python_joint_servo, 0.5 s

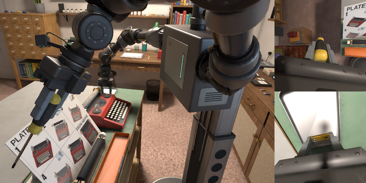R joints 83 70 -124 80 -49 4 32, 401 -617 819, 0 0 -100, -94 34 0, 51. L joints 141 38 -125 118 -71 -1 126, 565 320 1246, 56 15 -82, -48 -74 -47, 29. Torso joints 805. Base. Camera 437 704 1472, -19 -88 -44, -98 20 2
right.servo_j([1.445, 1.225, -2.164, 1.394, -0.863, 0.076, 0.557])
right.gripper.move(0.051)
left.servo_j([2.468, 0.655, -2.184, 2.068, -1.232, -0.025, 2.192])
left.gripper.move(0.029)
torso.move(0.805)
base.move(0.000, 0.000, 0.000)

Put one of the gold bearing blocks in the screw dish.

right.servo_j([1.444, 1.225, -2.164, 1.393, -0.862, 0.076, 0.557])
right.gripper.move(0.068)
left.servo_j([2.468, 0.655, -2.184, 2.069, -1.232, -0.025, 2.193])
left.gripper.move(0.000)
